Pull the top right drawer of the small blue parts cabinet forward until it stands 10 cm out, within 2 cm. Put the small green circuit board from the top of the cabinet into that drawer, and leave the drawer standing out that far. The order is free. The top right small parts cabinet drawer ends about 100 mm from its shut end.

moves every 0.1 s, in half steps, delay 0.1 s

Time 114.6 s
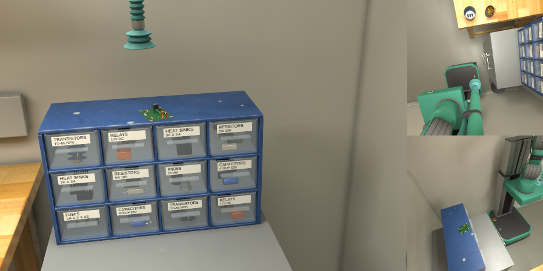C524 R479532368500600500485500599040e559463316

hold
R495508524505498507500
R489524559512496518500
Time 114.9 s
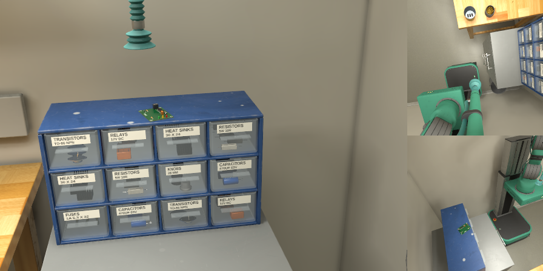C524 R478533370498600501484498599040e560463316

R486536585519496524500
R485542595525496527500
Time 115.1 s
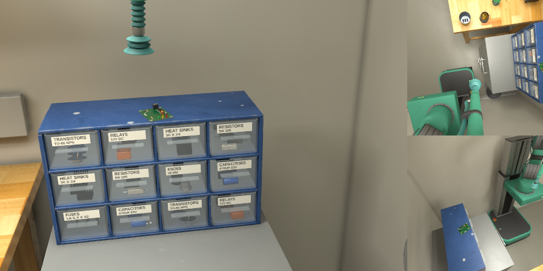C524 R477537379489599508483491598040e561464314

R486542597529494526500
R490542600531494524500
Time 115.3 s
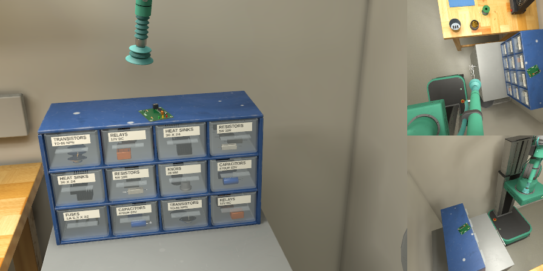C524 R475542389479596517482479596040e562465312

R494542598534496520500
R501542595534498516500
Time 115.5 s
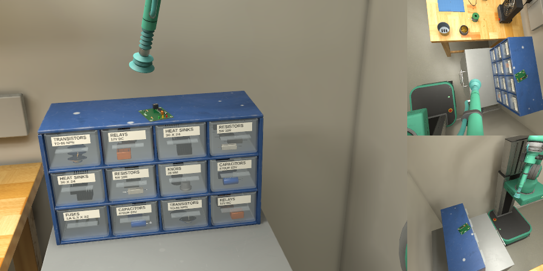C524 R475547400472592527483467593040e562465310

R511544590535498514500
R524546585537500512500
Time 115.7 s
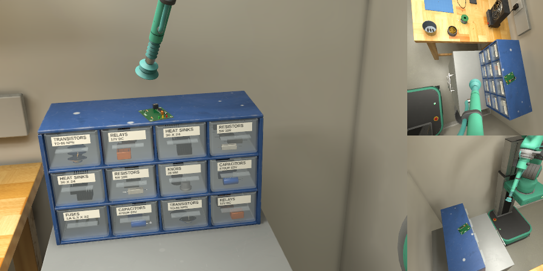C524 R476552410467587538484455588040e562466309

R533546576537502510500
R540546567535502508500
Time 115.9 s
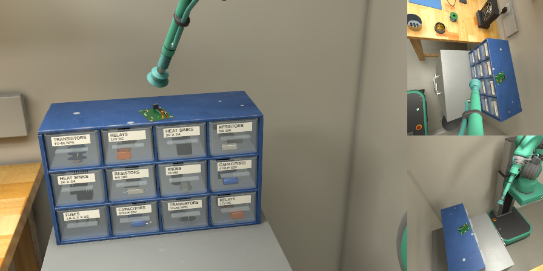C524 R479557419464579549486444581040e562467308

R545548564533504508500
R546548558532506506500
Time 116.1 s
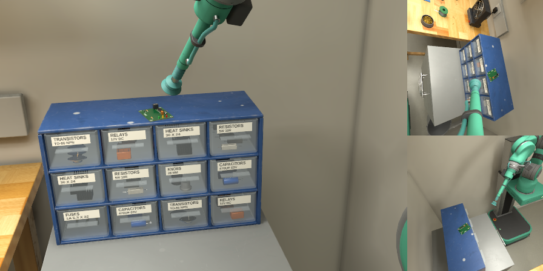C524 R484562426462572558489434574040e561468307

R546546552530506504500
R545546548530506504500
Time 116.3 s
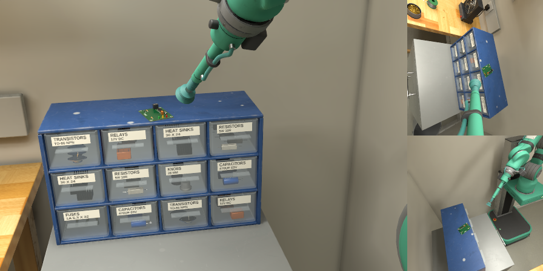C524 R489567431462565566492426567040e559469308

R547546546528506501500
R549546546528508501500
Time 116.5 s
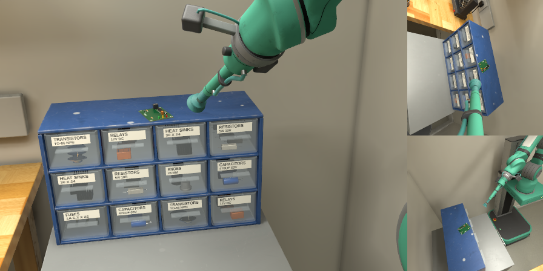C524 R493573436463557573493420559040e556471311

R547548544528508501500
R540550539528508501500
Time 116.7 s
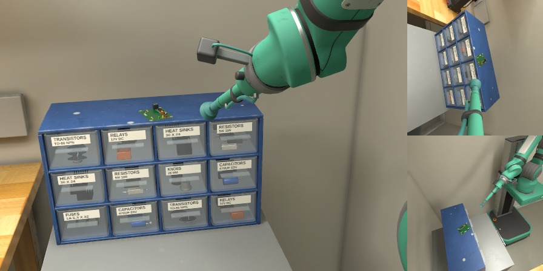C524 R498578440464549579495414551040e553473317

R536550538528510501500
R532552536528510499500
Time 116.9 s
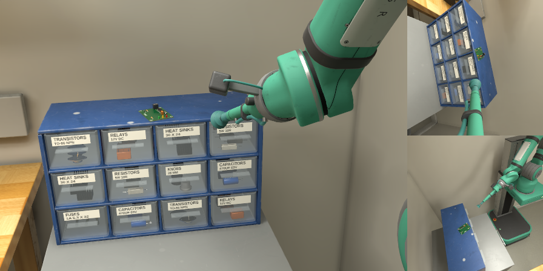C524 R502584444467541585497410543040e549476326

R526550531528512499500
R523550529528512499500
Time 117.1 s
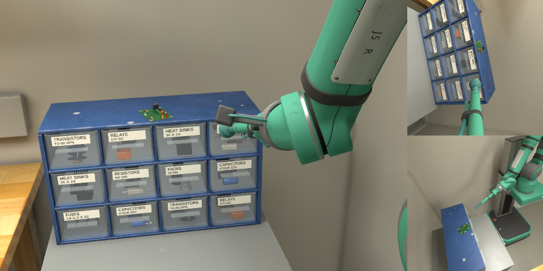C524 R506590448470532590499406534040e546482335

R519550526530512500500
R517548526532514500500
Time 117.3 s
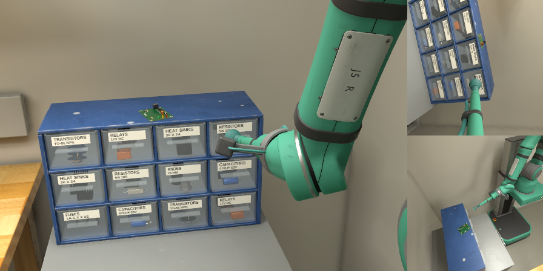C524 R508596451475523594500403523040e542490345

R512542520532514498500
R508534515532514498500
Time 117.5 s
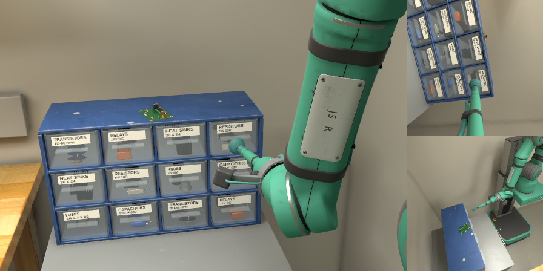C524 R509601454480511597500401512040e537501352

R505522509526512499500
R502510502
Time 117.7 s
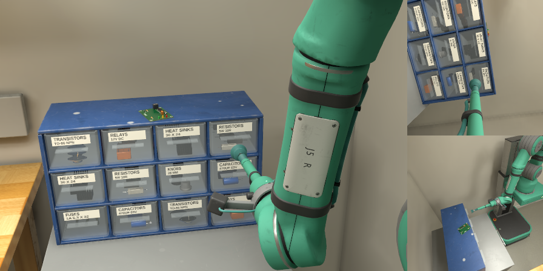C524 R510604455484501599500400501040e534510356

hold
hold
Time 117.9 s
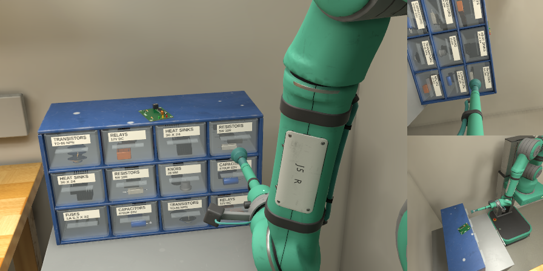C524 R510604455485500599500400500040e533511356

hold
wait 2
R498496500
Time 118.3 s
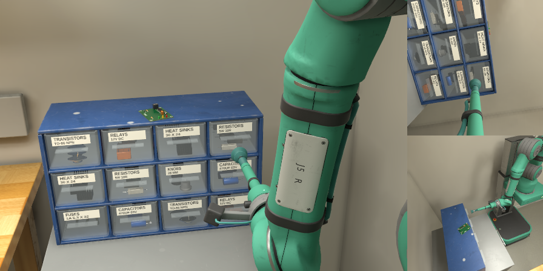C524 R510604455485500599500400500040e533511356

hold
hold
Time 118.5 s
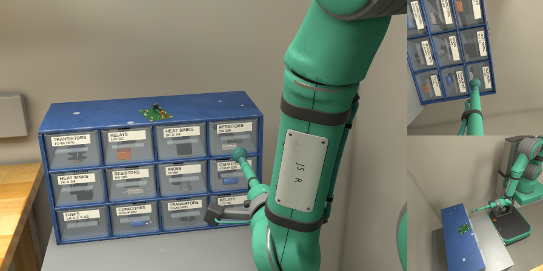C524 R510604455485500599500400500040e533511356

hold
R498500518e496502518
R494500537500498500500
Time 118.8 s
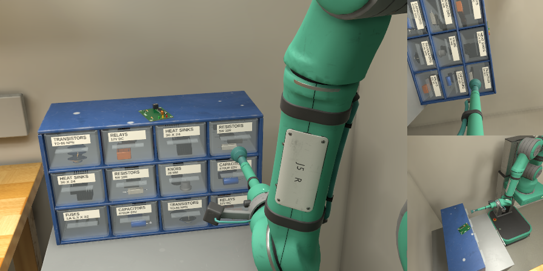C524 R510604456485500599500400500040e533511358

R493500545
R493498539500500500460
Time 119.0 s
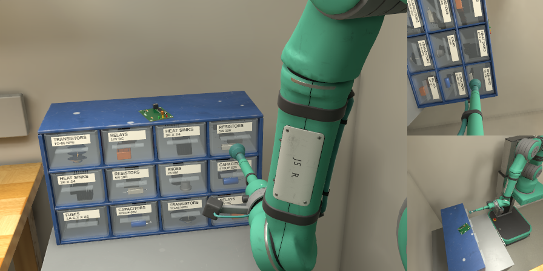C524 R509604462484500599500400500040e533512361

R494498532
R495498524
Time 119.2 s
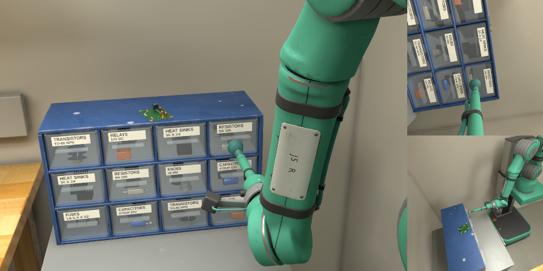C524 R508604465484500599500400500040e533513362

R498498514
R500500502
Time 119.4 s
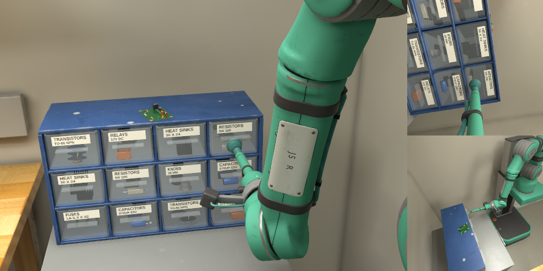C524 R508604467484500599500400500000e533513363

R501500488
R505500474
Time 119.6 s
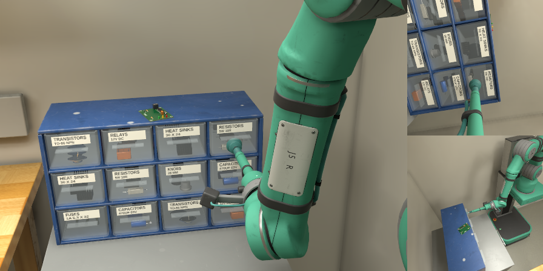C524 R508604466484500599500400500000e533513363

R507500459
R509500445
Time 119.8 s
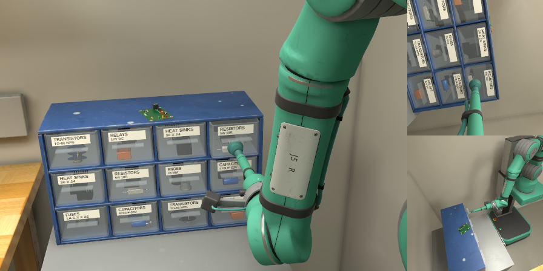C524 R509604461484500599500400500000e533512361

R510500437
R510500435
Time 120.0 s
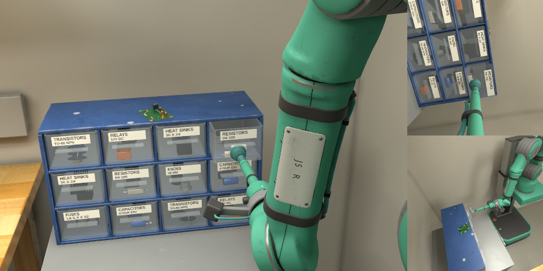C524 R510604454484500599500400500000e533511357

R509500439
R508500447
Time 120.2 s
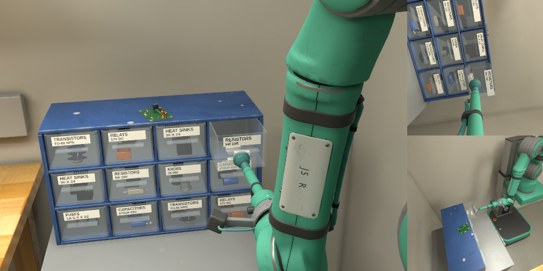C524 R511604447485500599500400500000e533510353

R506500463
R505500478500500500530
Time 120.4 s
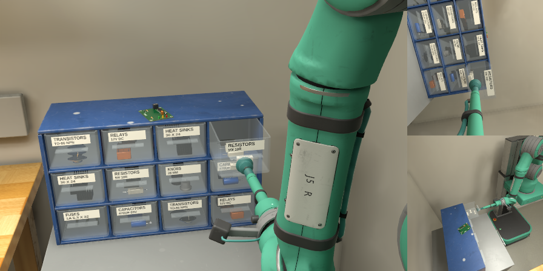C524 R512604442484500599500400500000e534509351

R501500492
Re472490551
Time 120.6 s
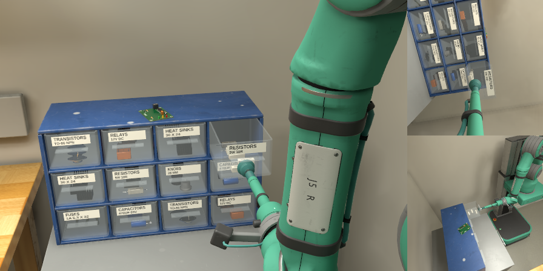C524 R512604441485500599500400500000e533509350

R500500502e472490553
R500498500
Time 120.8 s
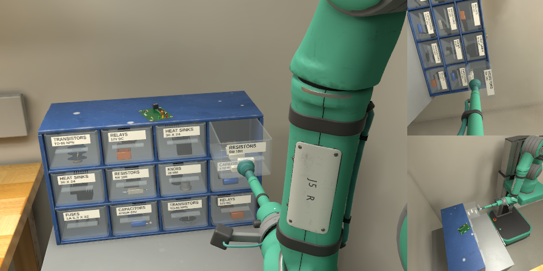C524 R512604441485500599500400500040e534509350

Re472492553
Re472490553
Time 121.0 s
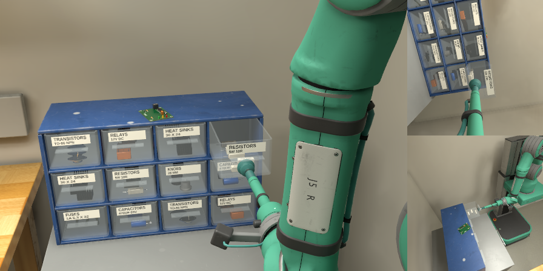C524 R512604441485500599500400500040e534509350

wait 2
R484506486496494500500
R465514474490490499500
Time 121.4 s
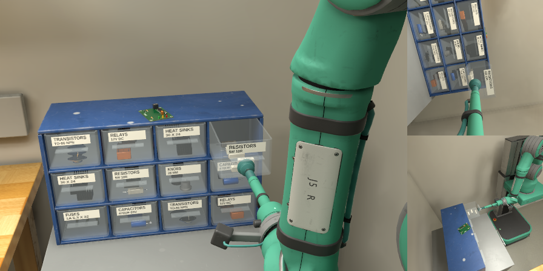C524 R511604440483501599500400501040e533509350

R451516468486486498500
R443516471484482498500
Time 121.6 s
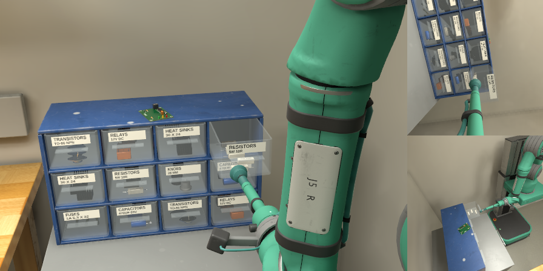C524 R506606436478506597499400506040e532507348

R440516481480480496500
R440514493476478495500
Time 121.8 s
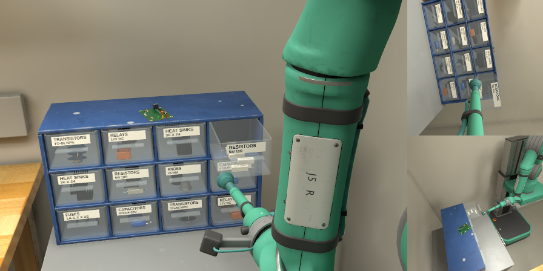C524 R499608434471514595497401513040e531503348

R447504506473478493500
R458494515471480491500
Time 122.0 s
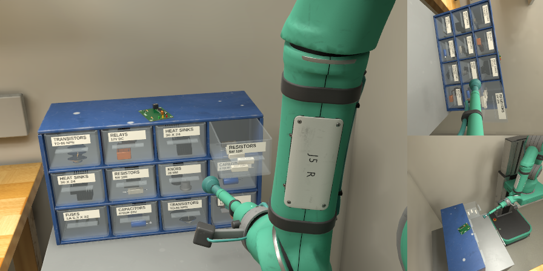C524 R493609434464523590493403523040e532497348

R468486518469482490500
R476482519471484489500
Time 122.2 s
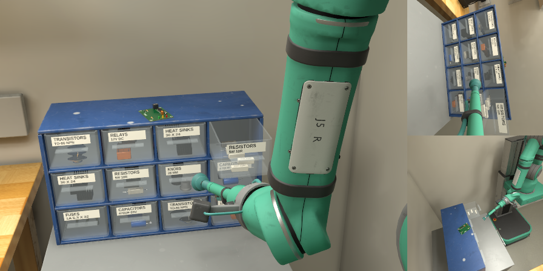C524 R490608436459535585488406533040e535489347

R477478521473490489500
R476476519473494487500
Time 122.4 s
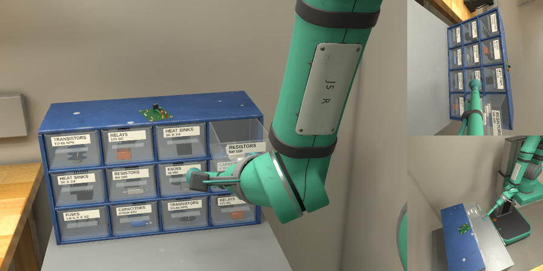C524 R487605439458544579483410541040e538483345

R476476517473496487500
R476472519473498487500
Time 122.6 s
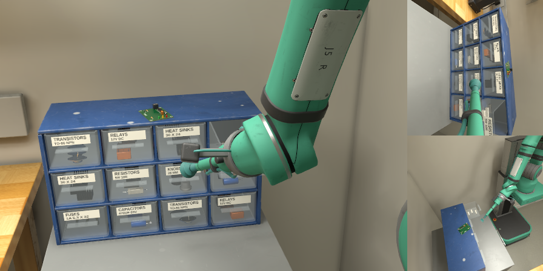C524 R485603441459554574478416549040e539478343

R475468523471498487500
R475468523472498485500
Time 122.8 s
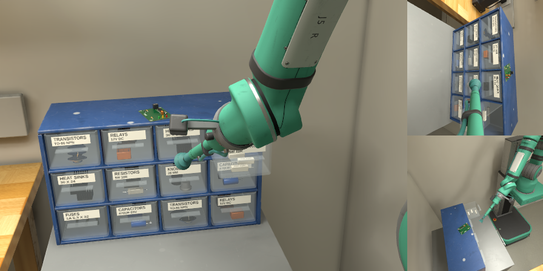C524 R482599443461563567473422557040e540475341

R479466524472500485500
R479466524474500485500
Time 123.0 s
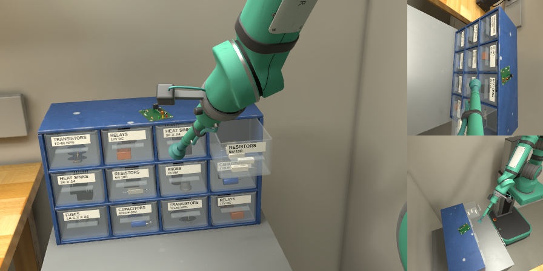C524 R479595446465572561469430564040e540472341

R481466524474500485500
R481466524474500485500
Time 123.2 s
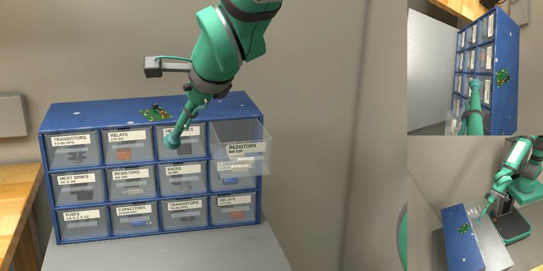C524 R477592449469579553465439571040e539471343

R483466524474500485500
R483466526474500485500
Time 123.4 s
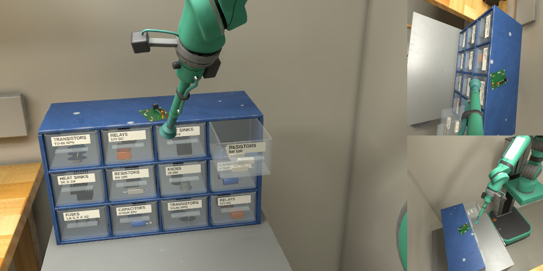C524 R476588452474585545461448576040e536471347

R485468528472500485500
R487470527472500485500
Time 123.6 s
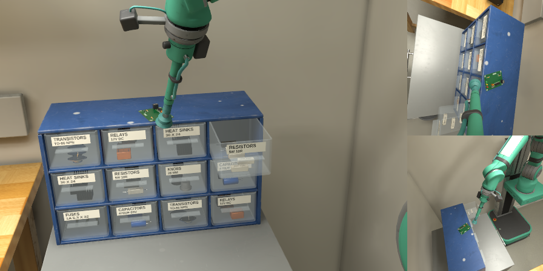C524 R474584455479591536459458581040e533472353

R487474527472500485500
R487476525474502485500
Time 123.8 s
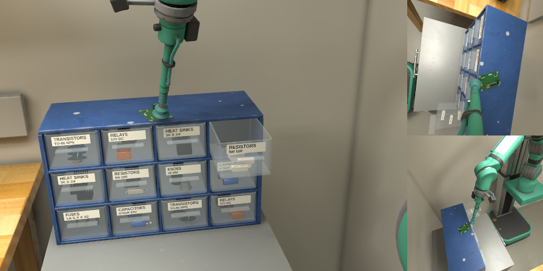C524 R472581458485595526456470585040e529475360

R489482523474502485500
R492484519474500485500
